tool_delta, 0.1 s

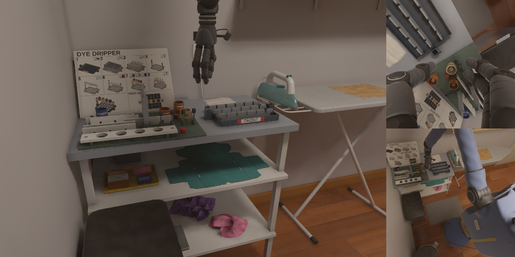R 47 200 975, -1 100 2, -36 2 -93, 61, tips 0 -43 177, 15 41 178, -15 41 178. Base. Camera 402, 0 39 92, 100 0 0

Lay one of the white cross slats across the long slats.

R498501502500499503500t500500500i500500500m500500500
